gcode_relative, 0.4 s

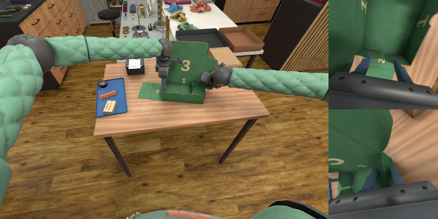R 810 -290 73, 66 15 -74, -18 -92 -34, 38. L 832 -64 81, 0 -1 -100, -98 19 0, 63. Head -5 50. Camera 139 -9 668, 64 -5 -77, -8 -100 0

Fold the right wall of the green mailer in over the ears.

T1 G91 G1 X1.2 Y1.9 Z-7.8 A-5.6 B1.1 C0.0 S38.0
T2 G91 G1 X-0.2 Y0.5 Z0.2 A-0.1 B-0.2 C-0.1 S68.4
